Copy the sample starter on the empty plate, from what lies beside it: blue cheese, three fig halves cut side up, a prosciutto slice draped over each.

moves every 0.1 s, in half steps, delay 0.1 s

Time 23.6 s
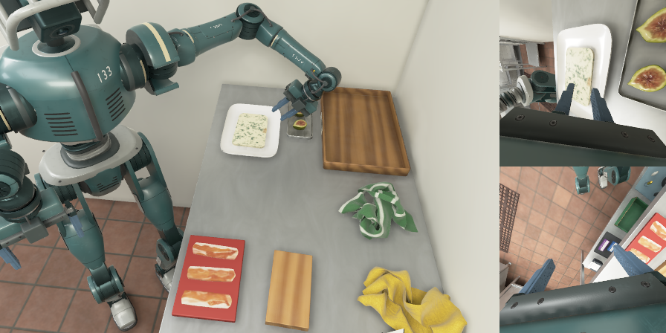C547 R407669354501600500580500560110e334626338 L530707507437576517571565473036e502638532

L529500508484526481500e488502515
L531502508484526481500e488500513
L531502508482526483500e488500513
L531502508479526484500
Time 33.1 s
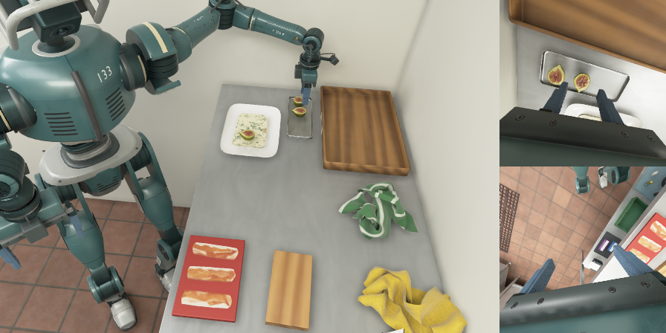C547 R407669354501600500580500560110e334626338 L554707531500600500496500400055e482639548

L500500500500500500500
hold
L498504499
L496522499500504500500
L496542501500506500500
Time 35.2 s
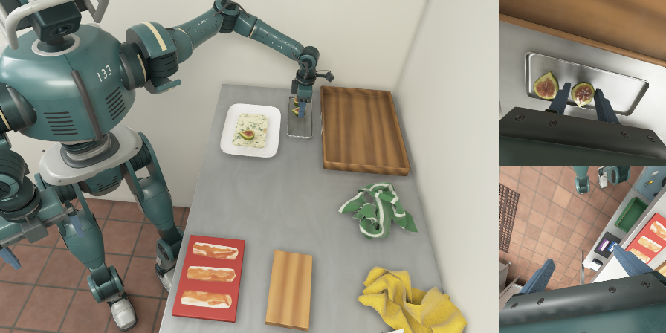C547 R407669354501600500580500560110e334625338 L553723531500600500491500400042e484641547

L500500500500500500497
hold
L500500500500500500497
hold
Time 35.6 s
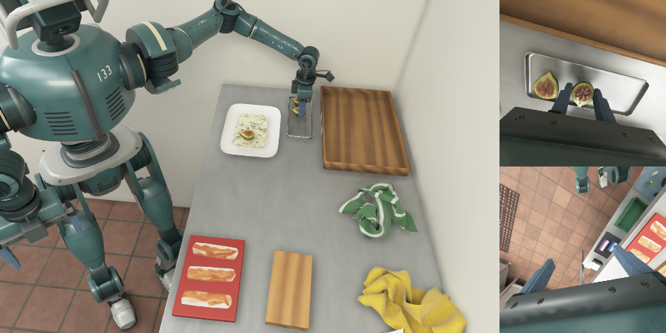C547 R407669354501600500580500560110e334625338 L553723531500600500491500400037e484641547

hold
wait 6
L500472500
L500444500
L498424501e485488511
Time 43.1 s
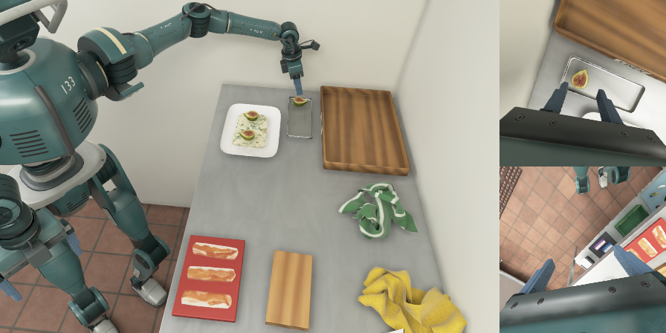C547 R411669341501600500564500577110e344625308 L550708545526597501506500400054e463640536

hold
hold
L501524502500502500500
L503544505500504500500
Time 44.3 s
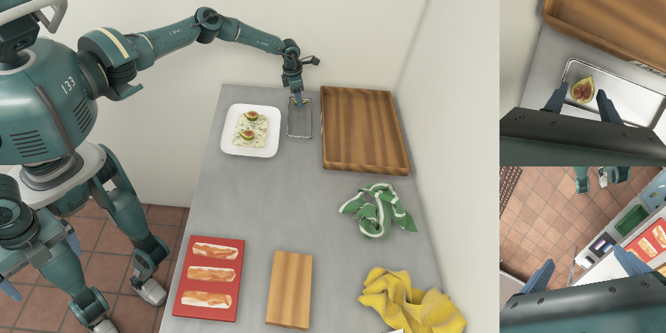C547 R411669341501600500564500577110e344625308 L553723547526597501504500400054e471641530

L500500500500500500496
hold
L500500500500500500497
hold
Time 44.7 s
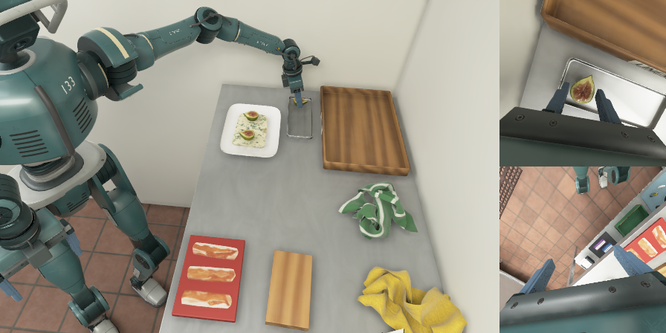C547 R411669341501600500564500577110e344625308 L553723546526597501504500400047e471641530

L500500500500500500497
hold
L500500500500500500497
hold
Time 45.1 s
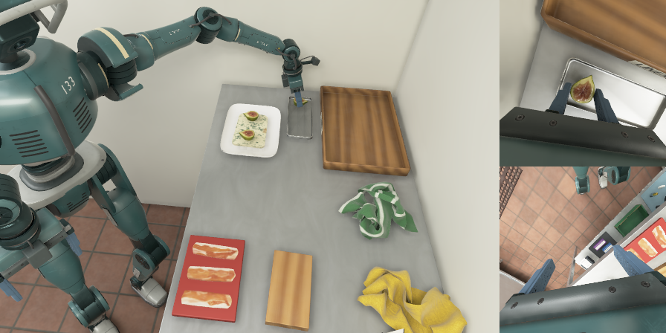C547 R411669341501600500564500577110e344625308 L553723546526597501504500400041e471641530

L500500500500500500497
hold
hold
L500500500500500500497
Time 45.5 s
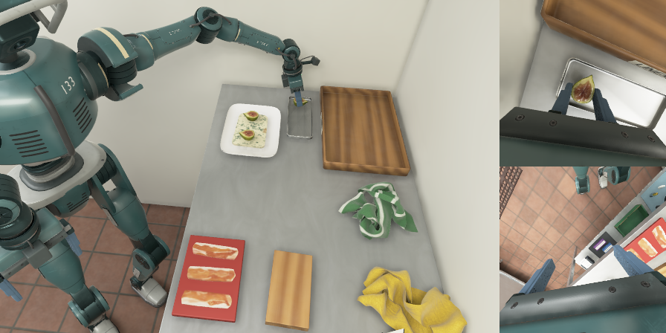C547 R411669341501600500564500577110e344625308 L553723546526597501504500400038e471641530

hold
hold
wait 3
L500470500
L495440497500498500500
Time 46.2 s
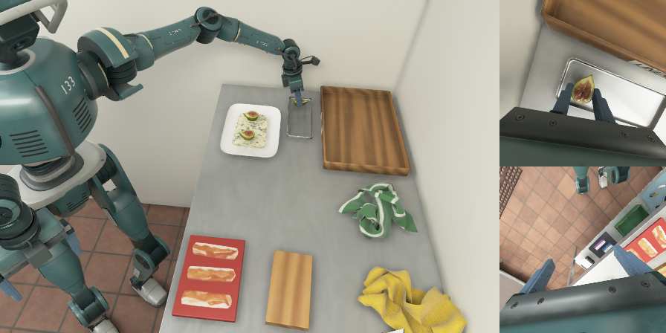C547 R411669341501600500564500577110e344625308 L553723546526597501504500400036e471641530

L473428478499490502500
L452430461499482502500e427506549
L433454448500472500500e421504550
L420484436500466500500e428500539
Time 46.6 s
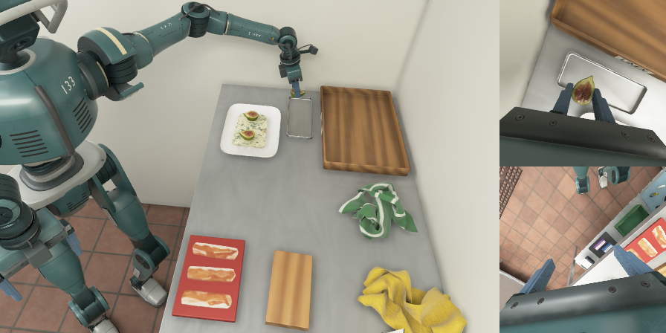C547 R411669341501600500564500577110e344626308 L546707541526597503514500401036e455641541

L413500428500464500500e439498530
L412504424499462502500
L412506426499462502500
L411506427498464501500
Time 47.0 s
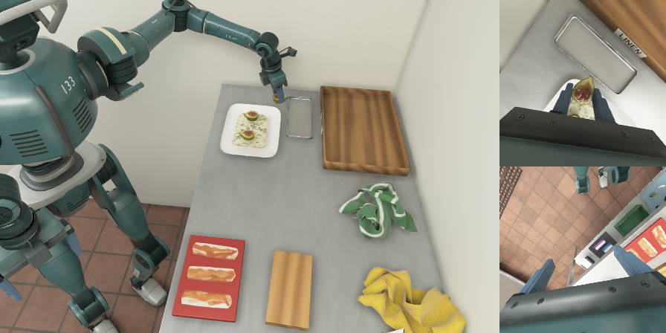C547 R411669341501600500564500577110e344625308 L527707525524596511540501408036e444640546

L411506427497464503500e475498508
L415506430499466504500e487506503
L432506443499472502500
L450504460499480502500
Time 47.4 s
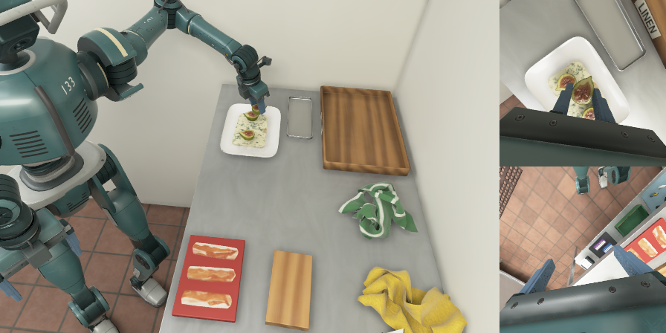C547 R411669341501600500564500577110e344625308 L509707510521596517562500422036e440640547

L472504480499490504500
hold
hold
hold
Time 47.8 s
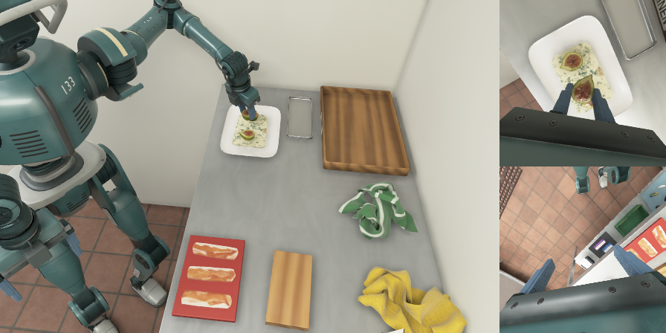C547 R411669341501600500564500577110e344625308 L505707507519597518567500426036e440639547

hold
L504522499
L508544500500502500500
L510548503
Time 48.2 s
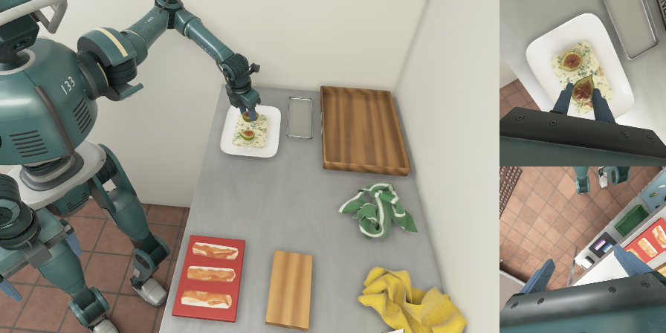C547 R411669341501600500564500577110e344626308 L506712507519597517567500426036e442639546

L507540504500502500500
L507534504
L507528506500500500513
L503516503
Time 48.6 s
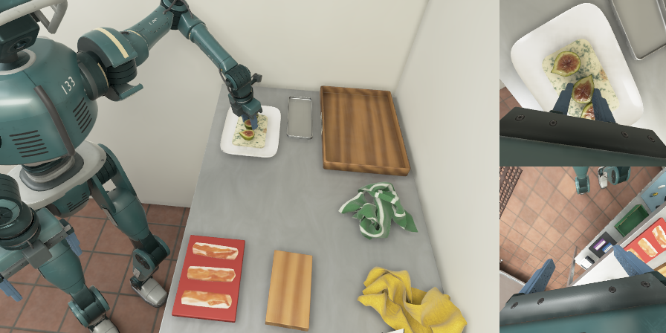C547 R411669341501600500564500577110e344625308 L507720508519597517566500425038e445639545

hold
L500500500
hold
hold
L498472499e484506506
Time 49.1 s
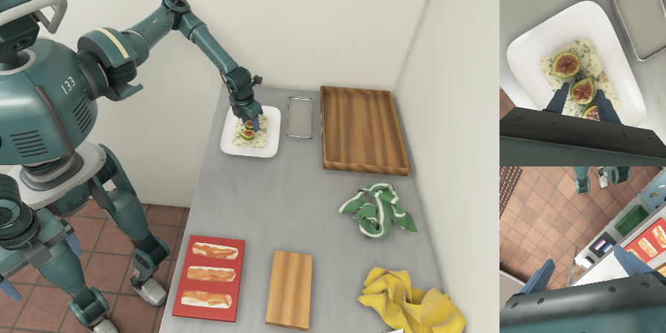C547 R411669341501600500564500577110e344625308 L507721508519597517566500425049e445639545

L498444491498502499506e480508507
L493436463498508501500
L487446431497514503500
L485470407497520505500
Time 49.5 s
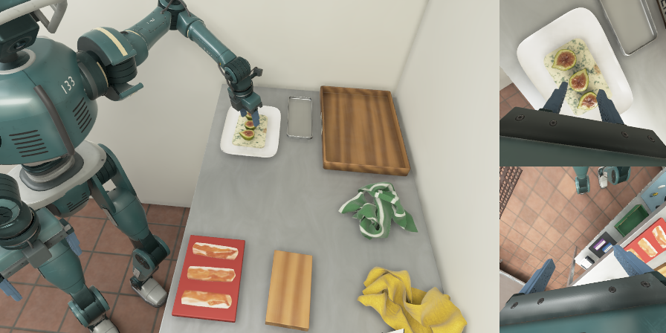C547 R411669341501600500564500577110e344625308 L506709500519597515562500421055e445639545

L481492396497522505500
L481500392497522505500
L481500390497524505500
L481502390496524507500
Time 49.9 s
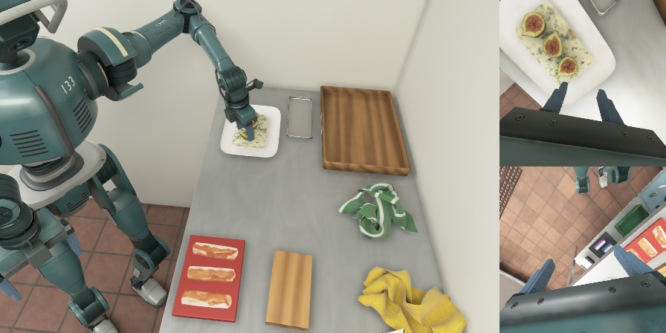C547 R411669341501600500564500577110e344625308 L502707479518598510550500413055e456639541

L481502390498522508500
L481500392498522506500
L481500392497524505500
L481500392496524507500e569498417
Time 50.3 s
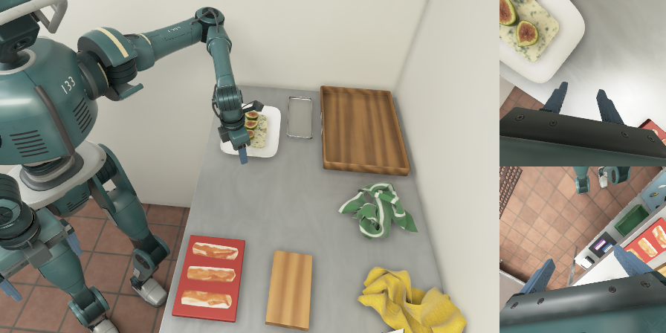C547 R411669341501600500564500577110e344625308 L498708455514599506534500406055e474640527

L481502392498522508500e565496407
L483500390498522506500e558498403
L482500392498522506500e548498401
L481500392498522508500e539500397
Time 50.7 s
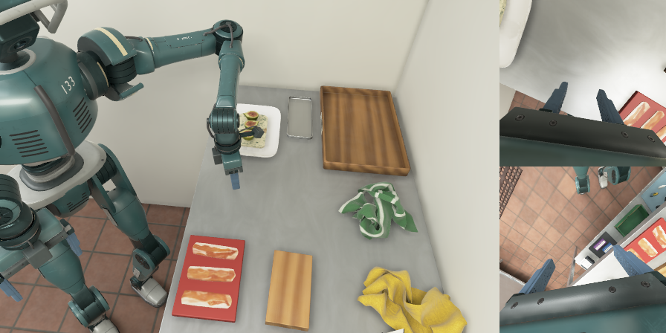C547 R411669341500600500564500577110e344626308 L494708428509600502515501401055e490639501

L481500392498524508500e531500396
L482500392498524506500e523500396
L482500392498522506500
L481502396498522506500
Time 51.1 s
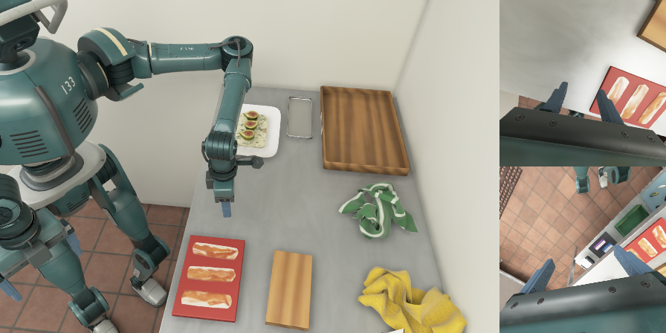C547 R411669341501600500564500577110e344626308 L490708404504600501497501400055e496639478

L482502402498520506500
L486500420499516504500
L490500444499512504500
L495500472
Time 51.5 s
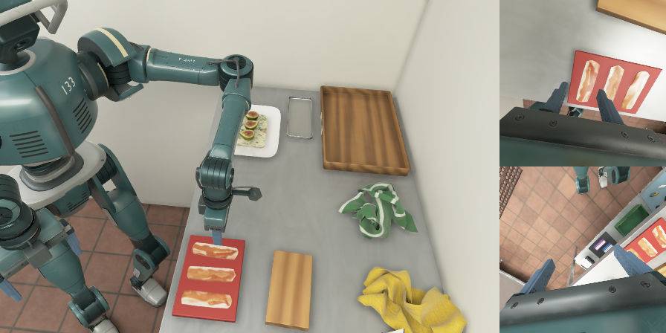C547 R411669341501600500564500577110e344626308 L487709387500600500485500401055e495641461

hold
L500500500500500500500
hold
hold
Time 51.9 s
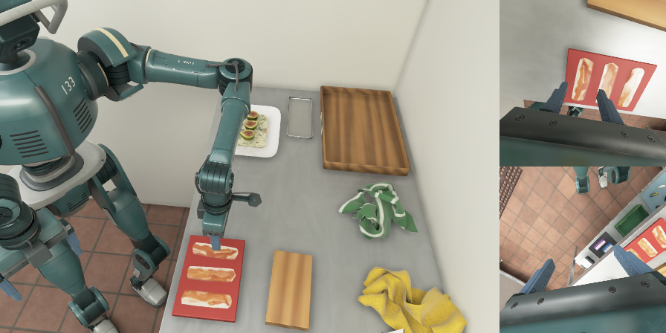C547 R411669341501600500564500577110e344626308 L486709386500600500484500401055e495641460

L483516504
L463532507
L452542508
L453544506
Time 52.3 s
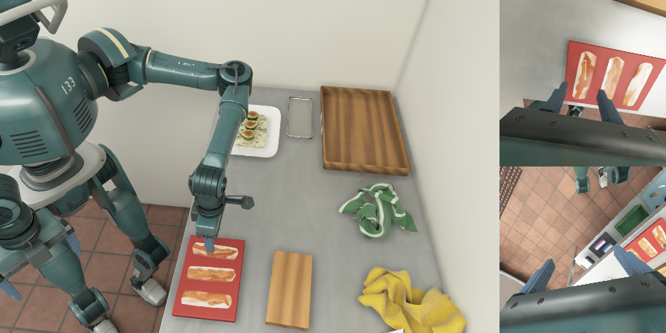C547 R411669341501600500564500577110e344626308 L481713387500600500484500401055e495643460

L467542506
L485534502
L495532503
L500528500
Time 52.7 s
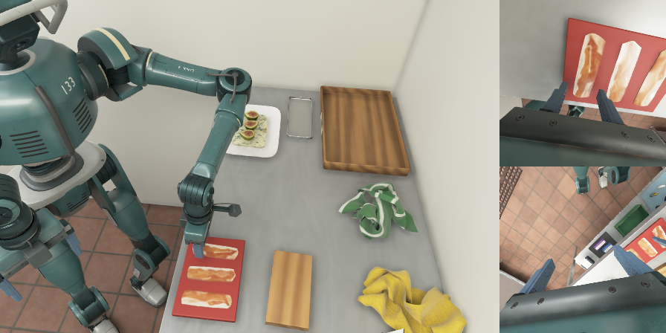C547 R411669341501600500564500577110e344626308 L475722388500600500484500401055e494648458

L500518500
hold
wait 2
L500502500
L500504500
